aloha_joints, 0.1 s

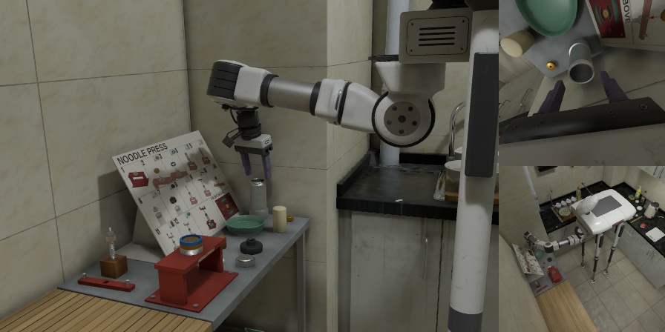R joints -4 101 105 82 70 66 -148, 709 -389 144, -5 -21 -98, 97 -26 0, 66. Torso joints 660. Base. Camera 126 920 501, 41 -88 -23, -91 -42 -4
[-0.067, 1.758, 1.840, 1.430, 1.225, 1.144, -2.583, 0.60, 0.660, 0.000, 0.000, 0.000]

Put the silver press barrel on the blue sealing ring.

[-0.065, 1.740, 1.855, 1.427, 1.238, 1.127, -2.580, 0.60, 0.660, 0.000, 0.000, 0.000]
